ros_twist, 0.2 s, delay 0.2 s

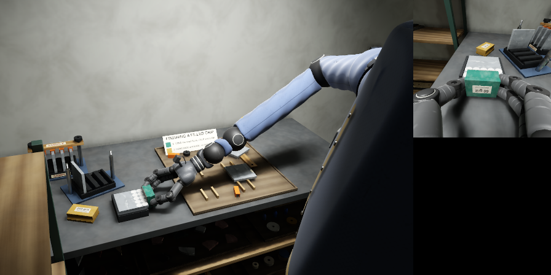R 722 -186 894, 53 70 -48, 80 -60 0, 60, tips 0 -42 176, 15 41 178, -15 41 178. Camera 97 611 1654, 41 -78 -46, -87 -49 5

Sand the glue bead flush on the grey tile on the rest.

twist: {linear: {x: 0.050, y: -0.039, z: 0.002}, angular: {x: 0.00, y: 0.00, z: 0.00}}
gripper: {position: 0.045}
thumb: {thumb_x: 0.000, thumb_y: 0.000, thumb_z: 0.000}
index: {index_x: 0.000, index_y: 0.000, index_z: 0.000}
middle: {middle_x: 0.000, middle_y: 0.000, middle_z: 0.000}
